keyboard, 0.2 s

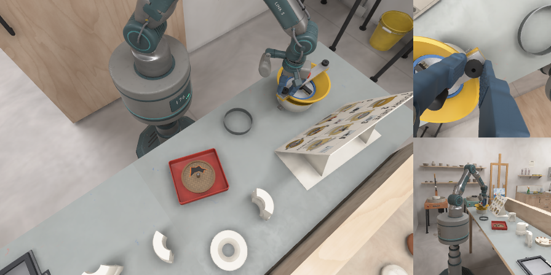R 291 780 594, 0 100 -1, -98 0 20, 26. Base. Camera 928, 0 90 45, 100 0 0

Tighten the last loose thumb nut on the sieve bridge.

> d3 w6 e26 x26
